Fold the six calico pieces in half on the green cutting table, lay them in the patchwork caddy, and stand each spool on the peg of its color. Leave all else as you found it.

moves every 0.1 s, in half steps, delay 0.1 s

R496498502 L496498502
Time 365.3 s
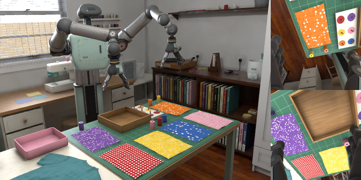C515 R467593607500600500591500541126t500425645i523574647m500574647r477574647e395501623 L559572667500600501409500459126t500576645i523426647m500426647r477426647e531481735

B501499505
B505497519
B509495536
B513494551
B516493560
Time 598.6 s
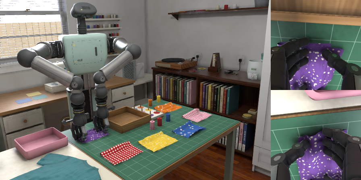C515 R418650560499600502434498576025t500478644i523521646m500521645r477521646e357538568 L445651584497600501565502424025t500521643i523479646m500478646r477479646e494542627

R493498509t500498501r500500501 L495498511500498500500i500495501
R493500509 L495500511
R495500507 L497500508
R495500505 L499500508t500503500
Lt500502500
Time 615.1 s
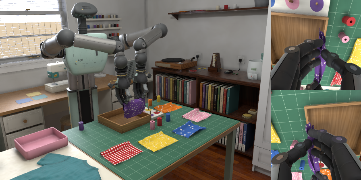C515 R479610592504600503433500574000t500483643i523495644m500501647r477495644e405517586 L503611615496600497567500426000t500519643i523504644m500501646r477505644e540515678

hold
hold
R496498500
R494498501 L494498501
L494498501498500500500
hold
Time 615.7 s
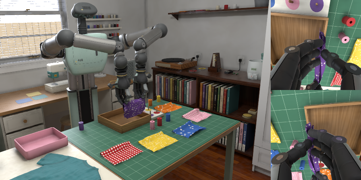C515 R479610591504600503433500574000t500483643i523495644m500501647r477495644e404517585 L502611615496600497567500426000t500519643i523504644m500501646r477505644e540515678

hold
hold
hold
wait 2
R496504500 L498502500
R496510500 L498508500
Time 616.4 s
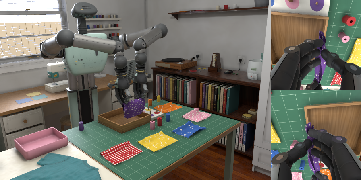C515 R479610591504600503433500574000t500483643i523495644m500501647r477495644e404517585 L502611615496600496567500426000t500519643i523504644m500501646r477505644e540515678

R496516502 L496516502
R496522502 L496522502
R496526502 L496528502
R495530505 L494530503
R495530505 L495530505
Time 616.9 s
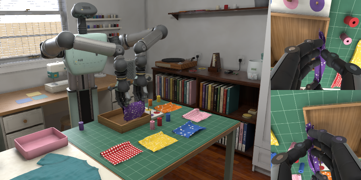C515 R478616592504600503433500574000t500483643i523495644m500501647r477495644e405521585 L502617615496600496567500426000t500519643i523504644m500501646r477505644e540518677

R495530507 L495528505
R493528507 L493528507
R491526509 L491526509
R487524512 L488526514
R484524516 L484524516
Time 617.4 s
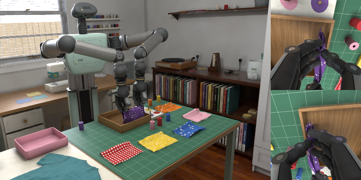C515 R477624593504600503433500574000t500483643i523495644m500501647r477495644e405525584 L501625617496600496567500426000t500519643i523504644m500501646r477505644e541523676

R482524518 L482524516
R482524516 L484522516e499510494
R482524518 L484524516e499508494
R484522518e500510498 L482522518
R482522518e500506500 L482522518
